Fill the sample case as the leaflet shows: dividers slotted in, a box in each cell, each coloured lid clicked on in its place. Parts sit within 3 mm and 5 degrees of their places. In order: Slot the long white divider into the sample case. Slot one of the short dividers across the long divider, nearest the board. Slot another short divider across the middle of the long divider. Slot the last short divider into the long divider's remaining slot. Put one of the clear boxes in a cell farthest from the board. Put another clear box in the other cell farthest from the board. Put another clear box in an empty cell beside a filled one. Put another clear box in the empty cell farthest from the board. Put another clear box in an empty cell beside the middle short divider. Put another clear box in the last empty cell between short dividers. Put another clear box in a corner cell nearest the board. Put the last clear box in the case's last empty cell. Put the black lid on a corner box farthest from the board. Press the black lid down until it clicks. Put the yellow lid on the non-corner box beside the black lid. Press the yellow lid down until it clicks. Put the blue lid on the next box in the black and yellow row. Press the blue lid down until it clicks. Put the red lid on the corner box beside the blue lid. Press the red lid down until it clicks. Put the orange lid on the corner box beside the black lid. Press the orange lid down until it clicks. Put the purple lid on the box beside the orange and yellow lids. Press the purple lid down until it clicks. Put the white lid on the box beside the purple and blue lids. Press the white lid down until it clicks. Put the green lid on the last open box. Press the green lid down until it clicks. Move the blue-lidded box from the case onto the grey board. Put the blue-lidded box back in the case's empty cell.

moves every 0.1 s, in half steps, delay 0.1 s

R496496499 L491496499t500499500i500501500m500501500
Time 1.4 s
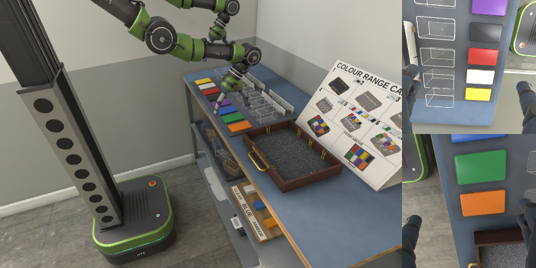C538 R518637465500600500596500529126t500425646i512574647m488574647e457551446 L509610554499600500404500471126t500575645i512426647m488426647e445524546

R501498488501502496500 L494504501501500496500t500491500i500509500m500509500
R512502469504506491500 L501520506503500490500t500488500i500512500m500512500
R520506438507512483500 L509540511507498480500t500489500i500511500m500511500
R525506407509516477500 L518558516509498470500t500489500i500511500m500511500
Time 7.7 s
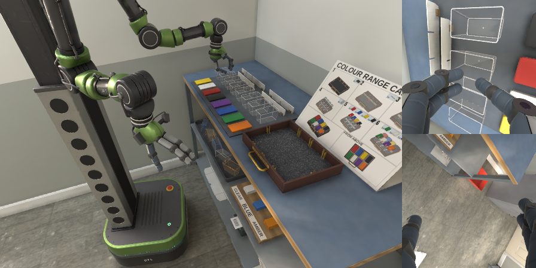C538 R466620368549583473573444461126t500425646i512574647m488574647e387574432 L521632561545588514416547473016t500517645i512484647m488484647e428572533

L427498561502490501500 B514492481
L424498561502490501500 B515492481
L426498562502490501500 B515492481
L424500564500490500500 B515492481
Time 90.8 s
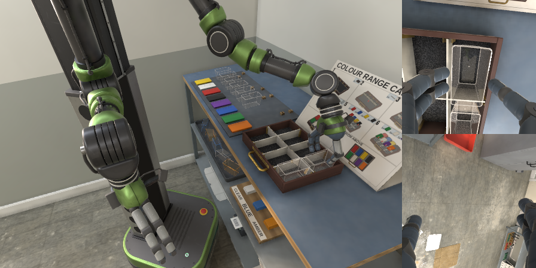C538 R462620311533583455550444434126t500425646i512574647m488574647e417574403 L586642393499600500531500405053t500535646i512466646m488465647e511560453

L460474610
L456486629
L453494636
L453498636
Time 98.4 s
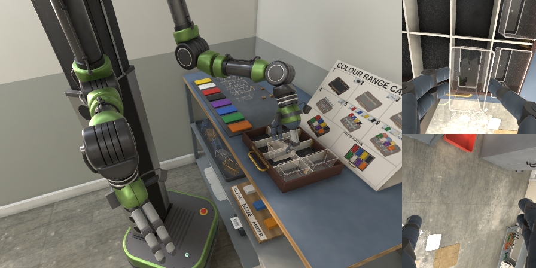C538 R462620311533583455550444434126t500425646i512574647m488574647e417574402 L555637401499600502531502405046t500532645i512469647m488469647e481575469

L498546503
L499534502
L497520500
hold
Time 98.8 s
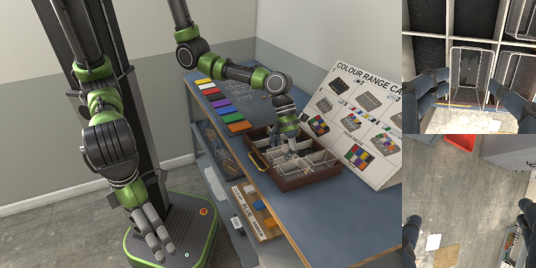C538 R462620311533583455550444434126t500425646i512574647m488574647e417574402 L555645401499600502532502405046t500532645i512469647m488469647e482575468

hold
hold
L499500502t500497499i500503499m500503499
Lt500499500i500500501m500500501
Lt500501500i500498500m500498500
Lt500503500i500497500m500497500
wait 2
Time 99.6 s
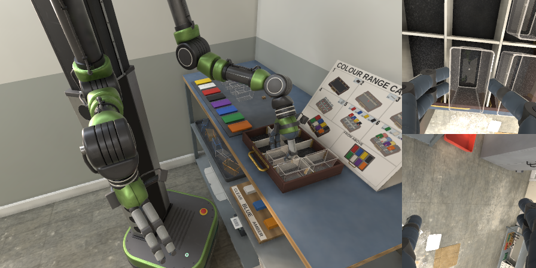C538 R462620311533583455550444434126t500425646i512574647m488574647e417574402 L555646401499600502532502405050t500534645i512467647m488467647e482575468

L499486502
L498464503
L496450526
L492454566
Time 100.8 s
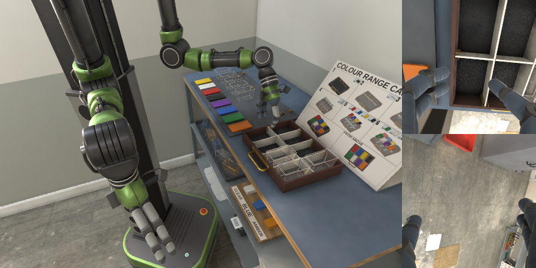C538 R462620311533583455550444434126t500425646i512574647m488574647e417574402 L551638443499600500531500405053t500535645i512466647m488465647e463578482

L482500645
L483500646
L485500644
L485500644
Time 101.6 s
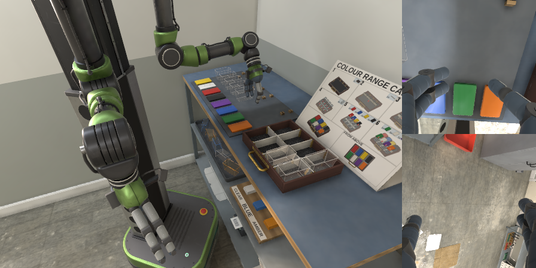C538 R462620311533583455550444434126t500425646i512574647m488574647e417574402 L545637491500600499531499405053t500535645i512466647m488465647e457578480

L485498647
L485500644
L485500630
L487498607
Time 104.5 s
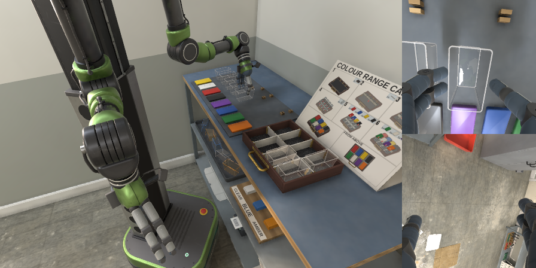C538 R462620312533583455550444434126t500425646i512574647m488574647e417574402 L541647527500600500531500405054t500536645i512465647m488465647e471577488

Lt500498500i500502500m500502500
Lt500494499i500504499m500505499
Lt500490498i500507498m500507498
L498496499t500489497i500508498m500508498
L498476499t500489498i500509499m500509499
L500454493m500509499
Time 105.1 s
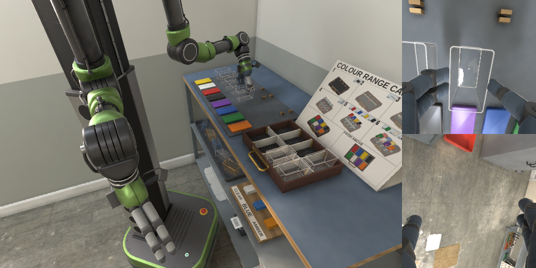C538 R462620312533583455550444434126t500425646i512574647m488574647e417574402 L541646527500600500531500405046t500531645i512469646m488469646e471577488

L511442464
L522442429
L532454395
L537470377t500492498i500508498m500508498
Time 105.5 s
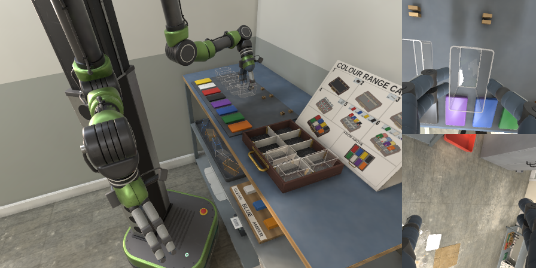C538 R462620312533583455550444434126t500425646i512574647m488574647e417574402 L543638520500600501531500405046t500531645i512469647m488469647e469578486

L540480366i500507499m500507499
L542486363t500493499
L543486361t500492499
L543488361t500491498
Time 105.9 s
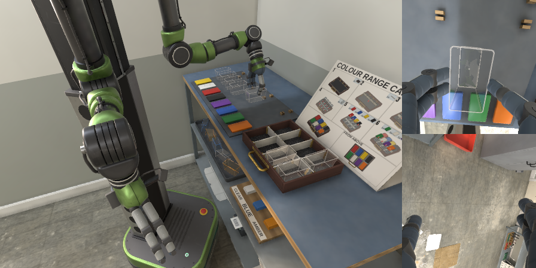C538 R462620311533583455550444434126t500425646i512574647m488574647e417574402 L551634498500600501531501405046t500532645i512469647m488469647e465578482

L542488363
L544488364t500491498
L545488362t500492499
L543490361
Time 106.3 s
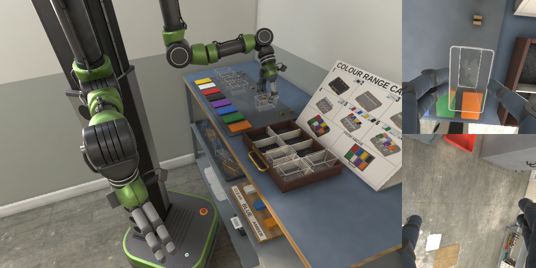C538 R462620311533583455550444434126t500425646i512574647m488574647e417574402 L558632475500600501531501405046t500531645i512469647m488469647e467578482

L543494361498500499500t500493499
L543496361
L545498362i500506499m500506499
L545498362t500493499
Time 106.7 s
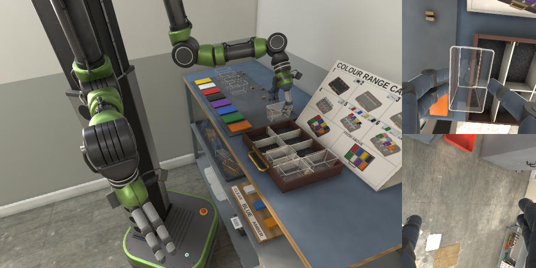C538 R462620311533583455550444434126t500425646i512574647m488574647e417574402 L566631452500600501531501405046t500532645i512469647m488469647e474577481

L545498362t500494499
L543500361
L542506363i500505499m500505499
L540510369
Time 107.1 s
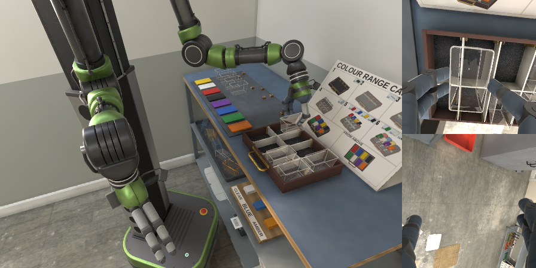C538 R462620311533583455550444434126t500425646i512574647m488574647e417574402 L573632431500600501531501405046t500532645i512469647m488469647e486575475

L534512391
L526512420
L514508453
L505504479
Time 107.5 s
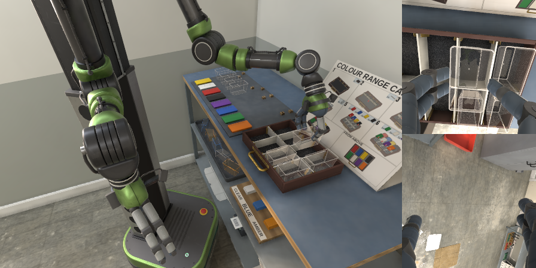C538 R462620311533583455550444434126t500425646i512574647m488574647e417574403 L580634411500600501531501405046t500532645i512469647m488469647e497570466

hold
hold
hold
hold
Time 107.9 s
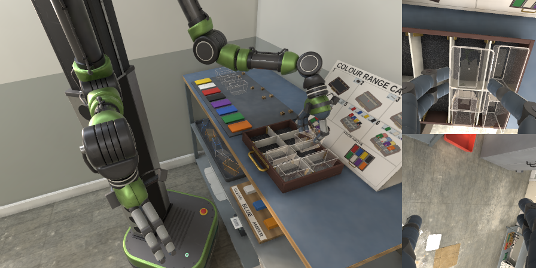C538 R462620311533583455550444434126t500425646i512574647m488574647e417574403 L581634409500600501531501405046t500532645i512469647m488469647e498570464

hold
hold
L500498503
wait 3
L498514503
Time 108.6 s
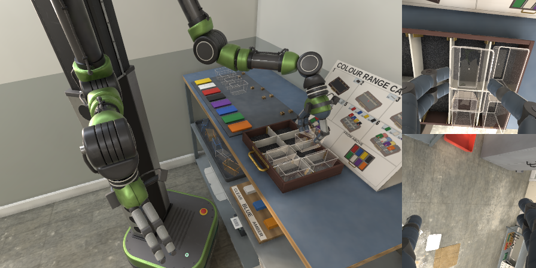C538 R462620311533583455550444434126t500425646i512574647m488574647e417574403 L581634409500600501531501405046t500532645i512469647m488469647e498570464

L498530503
L496546502
L497552500
L497548500
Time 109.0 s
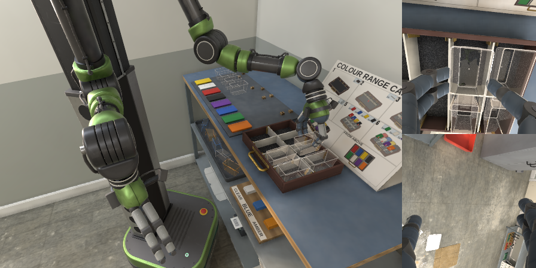C538 R462620311533583455550444434126t500425646i512574647m488574647e417574403 L581640409500600501531501405046t500532645i512469647m488469647e499569464

L499536502
L499520502
hold
hold
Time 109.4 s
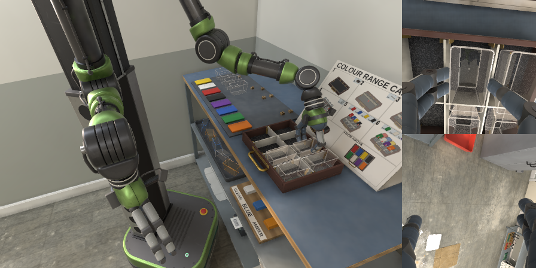C538 R462620311533583455550444434126t500425646i512574647m488574647e417574403 L581646409500600501531501405046t500532645i512469647m488469647e500569463

hold
Lt500495499i500504499m500504499
Lt500498500i500502500m500501500
Lt500501500i500499500m500499500
Lt500502500i500498500m500498500
Lt500503500i500497500m500497500
hold
L499496502
L499478502
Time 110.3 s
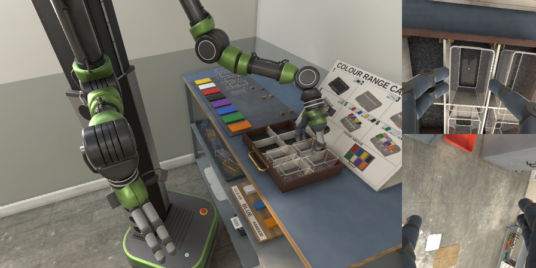C538 R462620311533583455550444434126t500425646i512574647m488574647e417574403 L581646409500600501531501405052t500535645i512466647m488466647e500569463

L496458509
L485452538
L475458573
L464474605
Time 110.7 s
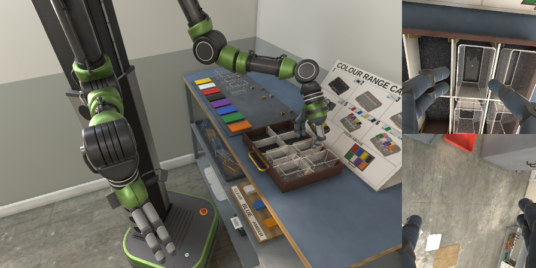C538 R462620311533583455550444434126t500425646i512574647m488574647e417574403 L580640413500600501531500405053t500535645i512465647m488465647e498570465

L458486623
L455494630
L456498633
L457498632
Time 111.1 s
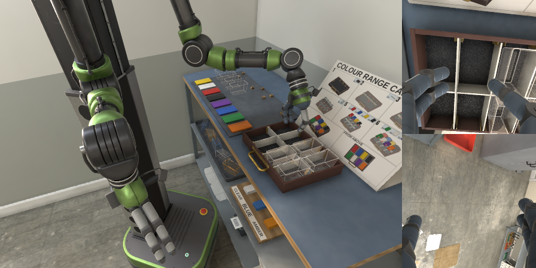C538 R462620311533583455550444434126t500425646i512574647m488574647e417574403 L573638433501600500531500405053t500535645i512465647m488465647e486575474

L455500630
L455500630
L454500632
L454498632
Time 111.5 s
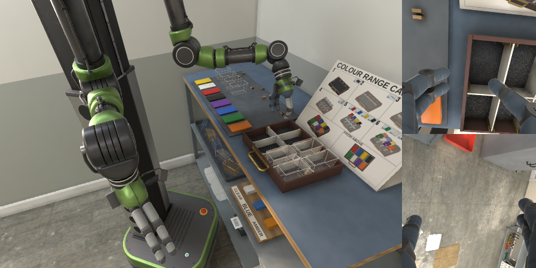C538 R462620311533583455550444434126t500425646i512574647m488574647e417574402 L566638455501600500531500405053t500535645i512465647m488465647e475577480

L454498632
L455498630
L457500632
L455500630
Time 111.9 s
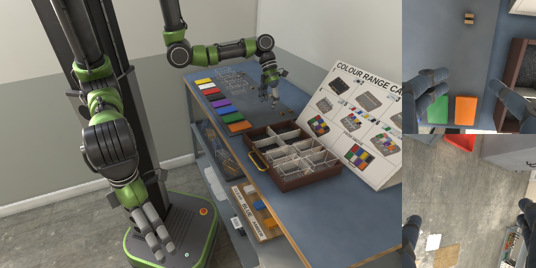C538 R462620311533583455550444434126t500425646i512574647m488574647e417574402 L558637477501600500531500405053t500535645i512465647m488465647e467578482

L457500632
L455498630
L456498633
L456498633
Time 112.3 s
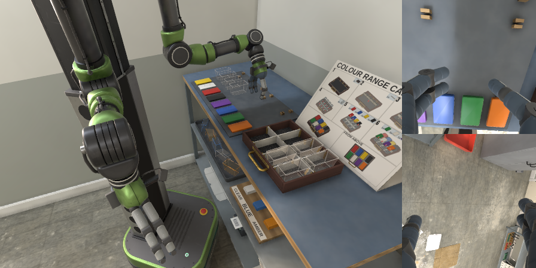C538 R462620311533583455550444434126t500425646i512574647m488574647e417574402 L551637499501600500531499405053t500535645i512465647m488465647e465578482

L456500633
L456500633
L456500633
L457498632
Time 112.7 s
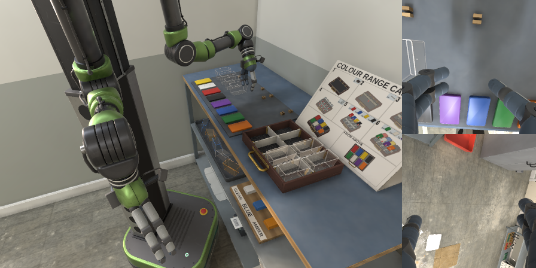C538 R462620311533583455550444434126t500425646i512574647m488574647e417574402 L543637521501600500531499405053t500535645i512465647m488465647e468578485

L458498627
L464498607
L471498581
L482498549
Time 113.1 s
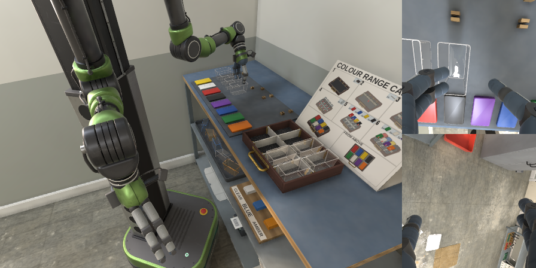C538 R462620312533583455550444434126t500425646i512574647m488574647e417574402 L536637541501600500531500405053t500535645i512465647m488465647e473577492

hold
hold
L499498502500500500500
L498498499
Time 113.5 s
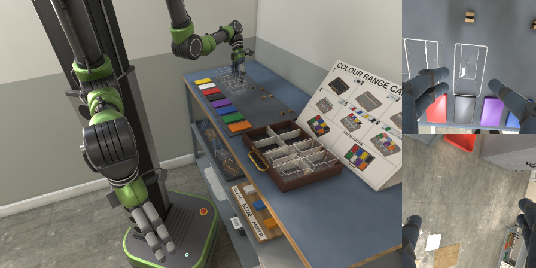C538 R462620312533583455550444434126t500425646i512574647m488574647e417574402 L535637545500600500531500405053t500535645i512465647m488465647e475576495

hold
L498506499t500503500i500498500m500498500
L498516499
L498530499t500502500
